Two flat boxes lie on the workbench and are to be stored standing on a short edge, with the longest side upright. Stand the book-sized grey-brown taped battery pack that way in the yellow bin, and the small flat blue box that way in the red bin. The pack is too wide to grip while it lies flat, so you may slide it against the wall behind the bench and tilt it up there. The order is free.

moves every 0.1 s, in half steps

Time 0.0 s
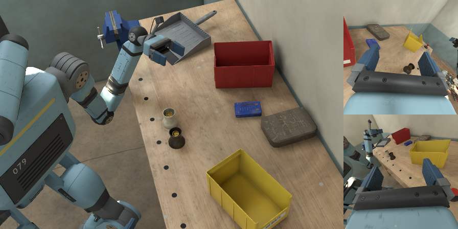C548 R459765386541507591591510459094e361823347 L475771559575507434438473426094e388850569

hold
L498508506508500506500
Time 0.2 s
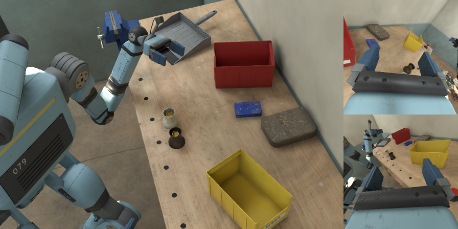C548 R459765386541507591591510459094e361823347 L474771559575508434438473426094e388850569

L492518517522500517493
L487526523531500525500
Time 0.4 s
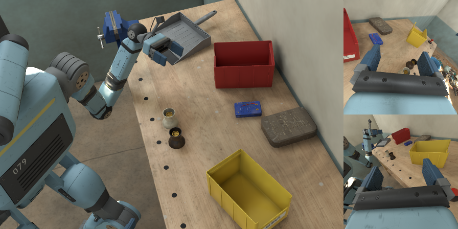C548 R459765386541507591591510459094e361823347 L473773562574521436440476424087e386848574

L486532524537502527490
L488536521539508528500
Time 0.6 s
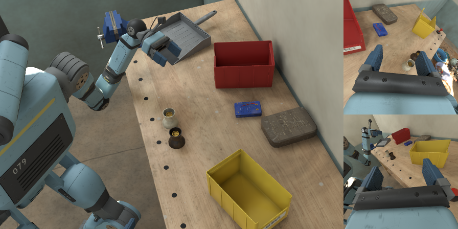C548 R459765386541507591591510459094e361823347 L472777564570538439441482421078e383843583

L491536521540510530488
L495536516539514528500
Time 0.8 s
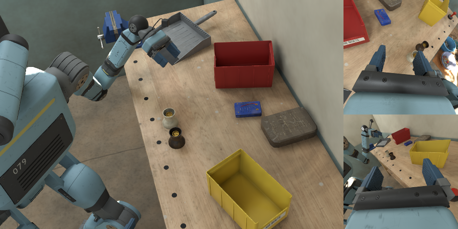C548 R459765386541507591591510459094e361823347 L471781566562554443439487422066e382837592

L500538510539516528488
L507540501538520526500e500428577
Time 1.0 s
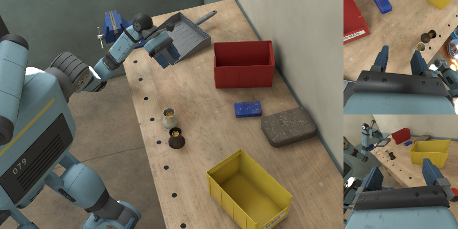C548 R459765386541507591591510459094e361823347 L471786567552568448435492424054e382831600

L516540490540522524488e504412585
L529540477538524523500e531412576
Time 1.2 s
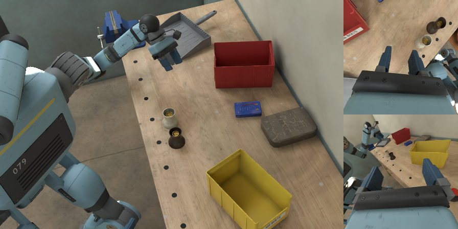C548 R459765386541507591591510459094e361823347 L474790565541580455429497430042e382821609

L543540462536526519493e564420561
L557538448536526513500
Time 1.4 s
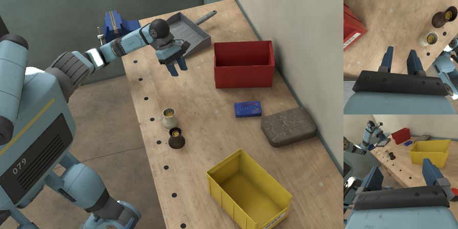C548 R459765386541507591590510459094e361823347 L479795560531588463422501437035e389812616

L565534437534524509500
L570528431529520505500
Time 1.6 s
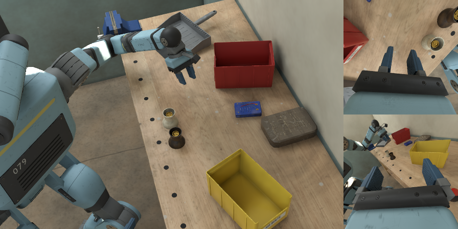C548 R459765386541507591591510459094e361823347 L486799553525593473417506445035e401802621

L574522426526518500500
L577518423522516497500
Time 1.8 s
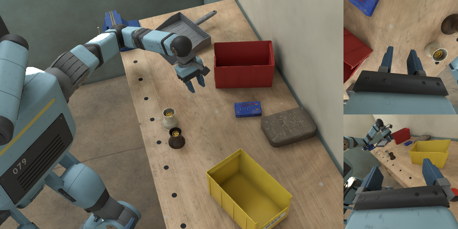C548 R459765386541507591590510459094e361823347 L495801545523595480413511452035e415791623

L577516423520514498500e623364496
L572512429517510495500e617346481
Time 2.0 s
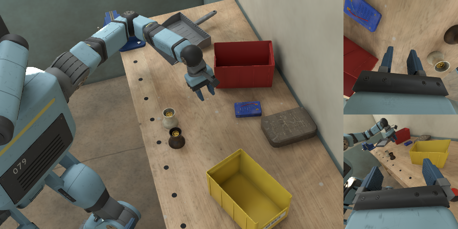C548 R459765386541507591590510459094e361823347 L501803538523596485411514456035e429776622

L563508437514508496500e600348467
L557506441512508494500e593350451
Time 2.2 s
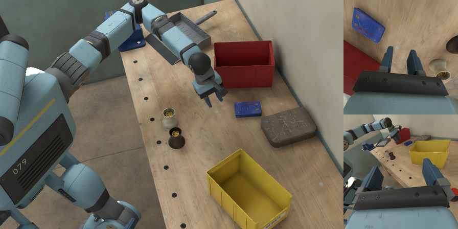C548 R459765386541507591590510459094e361823347 L510805530524597492410519461035e441759618

L559502442511508493500e586352433
L562504435511506496500e589364407
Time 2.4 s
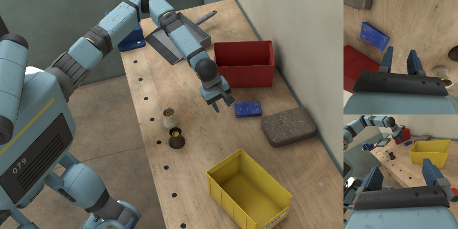C548 R459765386541507591590510459094e361823348 L516805524526597496409523465035e451742611

L570504428512506494500e586388392
L574504423512506492500e579418384
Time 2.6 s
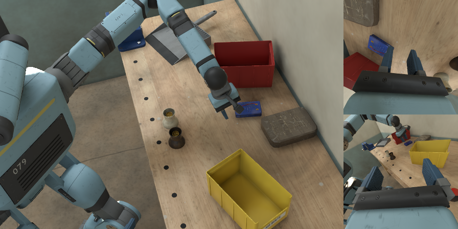C548 R459765386541507591590510459094e361823347 L524806516528596501409527468035e460729598

L575504422512506492500e572440381
L569504427511506493500e560462389
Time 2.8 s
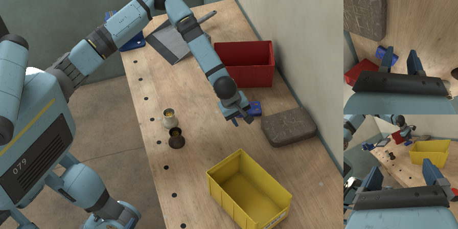C548 R459765386541507591591510459094e361823347 L532807507530595506409530472035e469721585

L560504435509504495500e548480405
L545518457507504495500e534494432
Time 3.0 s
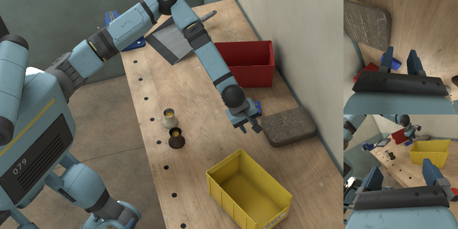C548 R459765386541507591591510459094e361823347 L538808501532594509409533475035e474719574

L526540487e520494452
L512536502e510492472
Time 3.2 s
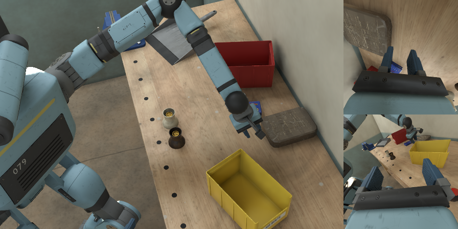C548 R459765386541507591590510459094e361823347 L540813500532594510409534476035e477719568

L503514502e503496490
hold
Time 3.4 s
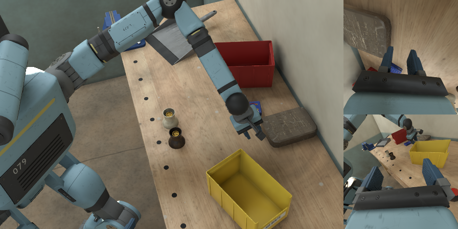C548 R459765386541507591590510459094e361823347 L540815500532594509409534475035e477718566

L500498500
hold
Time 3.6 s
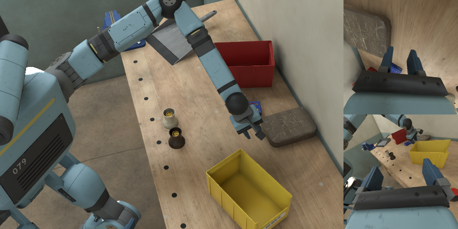C548 R459765386541507591591510459094e361823347 L540814500533594509409534475035e477718566

L502516504
L501540511
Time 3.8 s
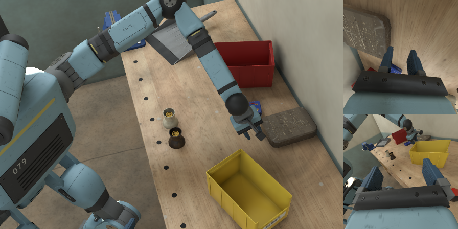C548 R459765386541507591591510459094e361823347 L540817501533594509409534475035e477719566

L505552517
L511550519
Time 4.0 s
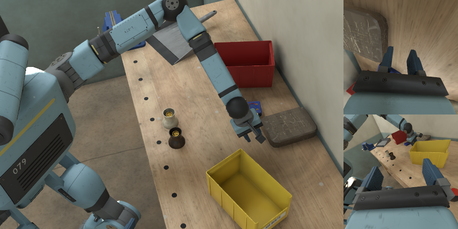C548 R459765386541507591591510459094e361823347 L541823503533594509409534475035e478721566

L519534515
L524516512
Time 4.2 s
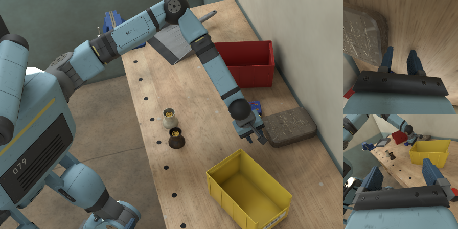C548 R459765386541507591591510459094e361823347 L544826505533594509409534475035e479723565

L523506513501502498500
L518502517501506498500
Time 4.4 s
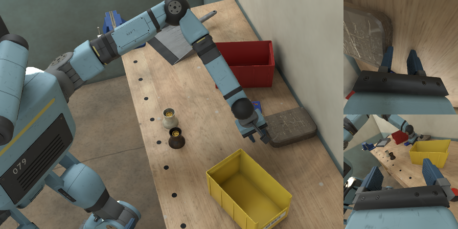C548 R459765386541507591591510459094e361823347 L546827506533594509409534477035e480724565

L512500514500506500500e496496505
L505498507
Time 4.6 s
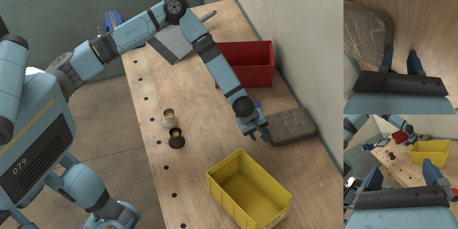C548 R459765386541507591591510459094e361823347 L547827507533594508408534479034e479724565

hold
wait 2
L506498502
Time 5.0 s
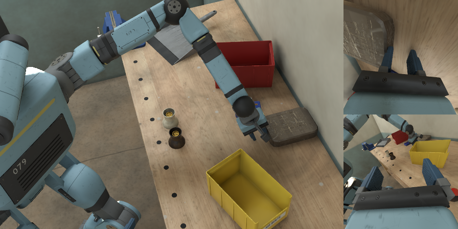C548 R459765386541507591591510459094e361823347 L547827507533594508408534479034e479724565

L510498503
L515500504
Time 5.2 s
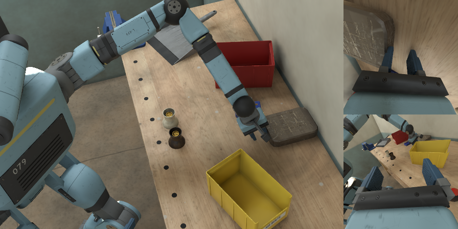C548 R459765386541507591591510459094e361823347 L547827508533594508408534479034e479724565

L519500505
L502502501500500500500
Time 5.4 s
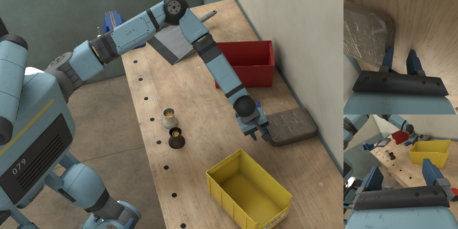C548 R459765386541507591591510459094e361823347 L547827508532594508408533479033e480724565

hold
hold
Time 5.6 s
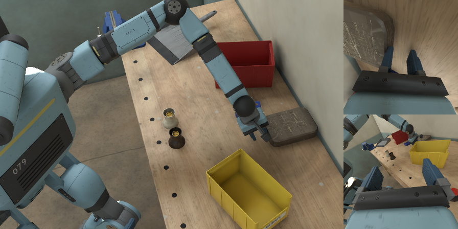C548 R459765386541507591591510459094e361823347 L547827507532594508408533479034e479724565

hold
hold
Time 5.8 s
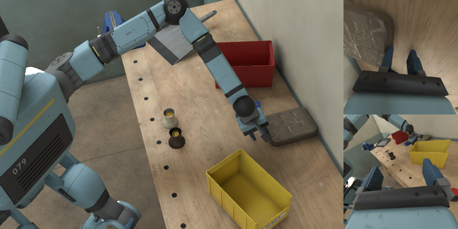C548 R459765386541507591591510459094e361823347 L547827507532594508408533479034e479724565

hold
L510492503501498496500
L515482504501498493500
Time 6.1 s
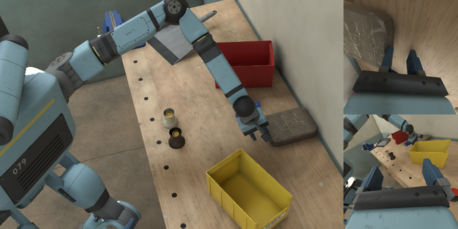C548 R459765386541507591591510459094e361823347 L547826508533594508408534478033e479723565

L516470505500498490500
L516462505502500484500
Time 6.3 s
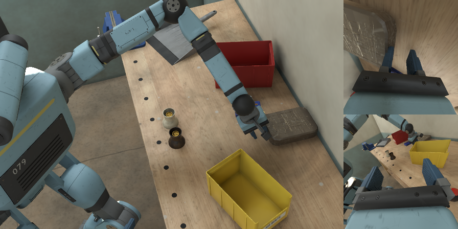C548 R459765386541507591591510459094e361823347 L547823508535593508409536478033e479722566

L522452507504500475500
L529446508508500468500
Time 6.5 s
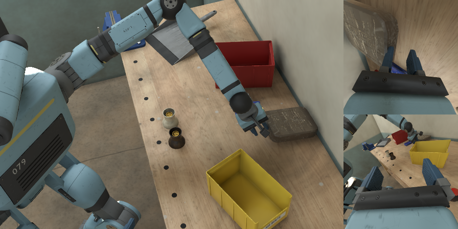C548 R459765386541507591591510459094e361823347 L548820508540591509411541479033e477718566

L535446510509498463500
L542450511509498463500
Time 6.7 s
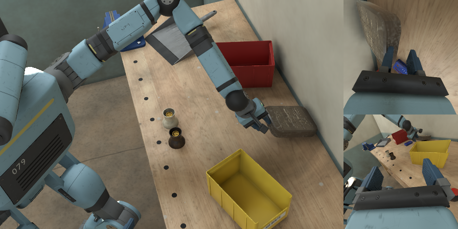C548 R459765386541507591591509459094e361823347 L550811508554583513419556480034e476715566

L548456513509500466500
L554460515508500468500
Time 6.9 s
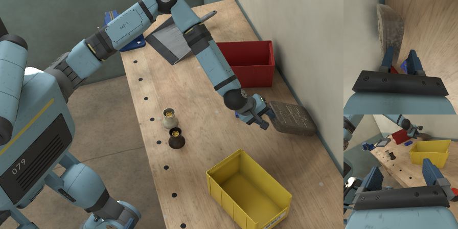C548 R459765386541507591591509459094e361823347 L554805509565574516428567482034e475712566

L559468516508500468500
L560474517508500468500
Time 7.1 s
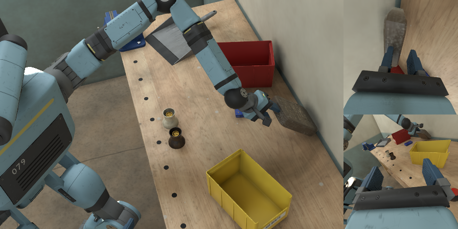C548 R459765386541507591591509459094e361823347 L559800510574565518437576485035e475711565

L560480517508500471500
L556486516506500474500
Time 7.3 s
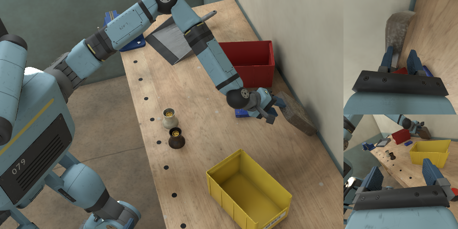C548 R459765386541507591591509459094e361823347 L565796512581555520447584487035e475712564

L537490511503500487500
L515492507500500497512
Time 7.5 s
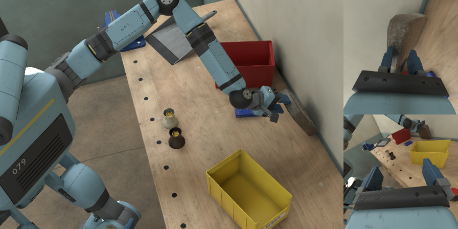C548 R459765386541507591591510459094e361823347 L569794513585549521453587489035e476712563

L513486506
L516480505499500502527
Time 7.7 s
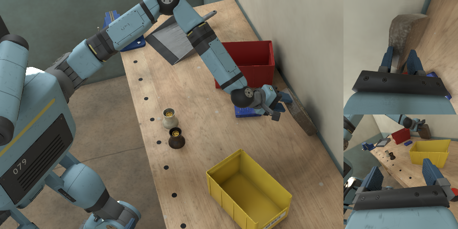C548 R459765386541507591591510459094e361823347 L570793513585549521453587488035e475712564

L516480502499500504500
L513486503499500507500
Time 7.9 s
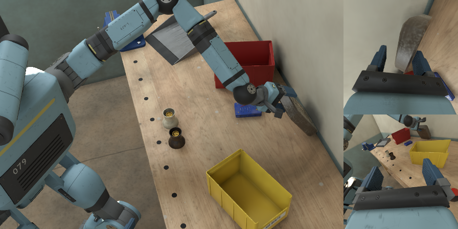C548 R459765386541507591591510459094e361823347 L571791514584550520452587488062e475711564

L509492502
L503496500499500502500
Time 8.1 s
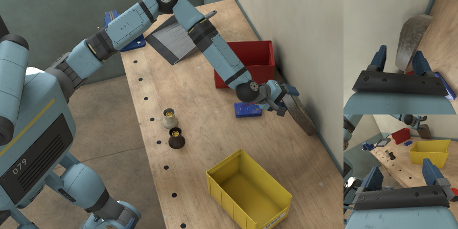C548 R459765386541507591591510459094e361823347 L573790514583552520450585488062e475711563

L500498500
hold
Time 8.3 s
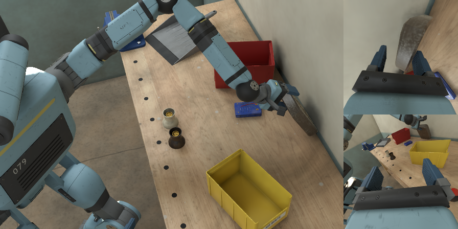C548 R459765386541507591591510459094e361823347 L573789514583552520449585487062e475710564

L502500501499500502500
L506506499494502511500
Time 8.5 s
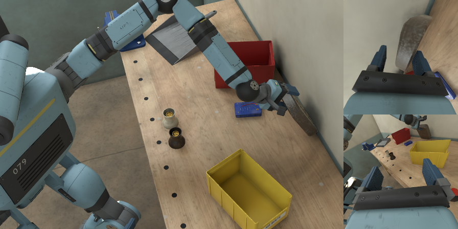C548 R459765386541507591591510459094e361823347 L573789514583552520449585487062e475710564

L510512500489506520500
L514516498483508525500
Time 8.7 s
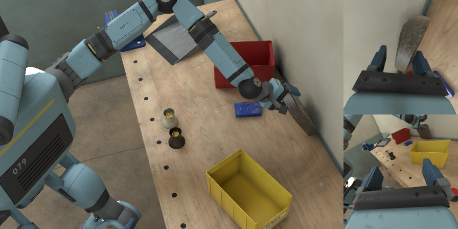C548 R459765386541507591591510459094e361823347 L574790514579560516442580485062e475711564

L517520498477512525500
L515522497476514524500e501526524
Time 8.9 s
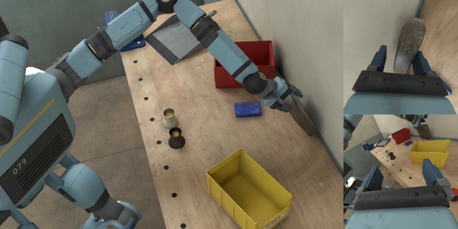C548 R459765386541507591591510459094e361823347 L576793514573568508434573481062e475712566

L512520497476516524497e502530527
L510518497477516523500e503534525
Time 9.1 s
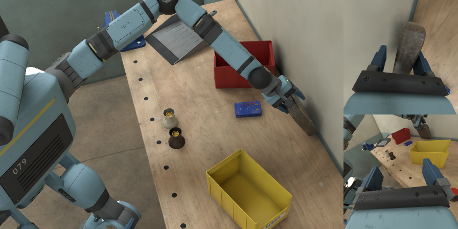C548 R459765386541507591590510459094e361823347 L577795513566575497426564479062e475715569

L508516496479516519500
L504514495482516513495
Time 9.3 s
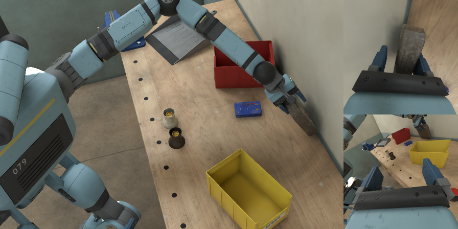C548 R459765386541507591591510459094e361823347 L578796513559580487420556478059e475720571

L498510496485512509460
L494506498492506504460
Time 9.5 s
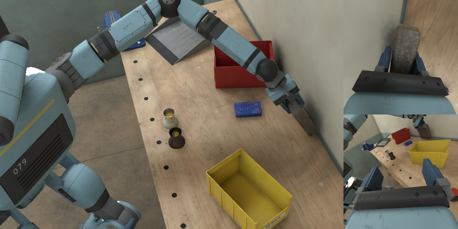C548 R459765386541507591591510459094e361823347 L577798512555581480417551479040e475723574

L497504498497502500490
L501500498500502497490
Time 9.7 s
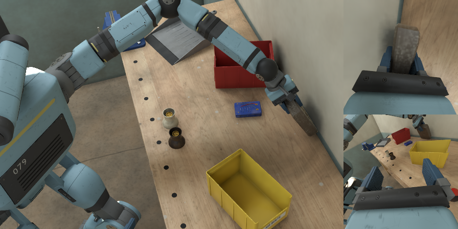C548 R459765386541507591591510459094e361823347 L577798512553582478416550479038e475724575

L501500498501500496490
L503500500501500496490
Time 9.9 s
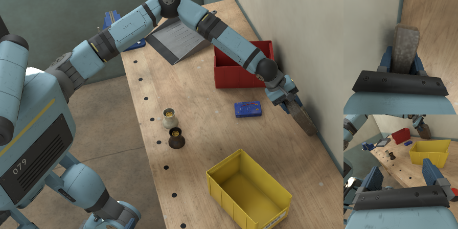C548 R459765386541507591591510459094e361823347 L576798512554582478416550479038e475723575

hold
hold
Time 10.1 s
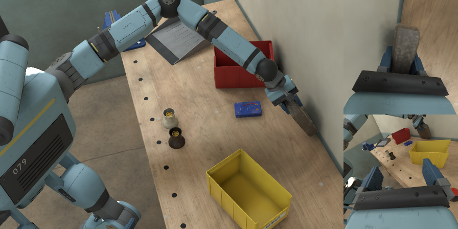C548 R459765386541507591591510459094e361823347 L576798512554581478416550479038e475724575

hold
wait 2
L485480496
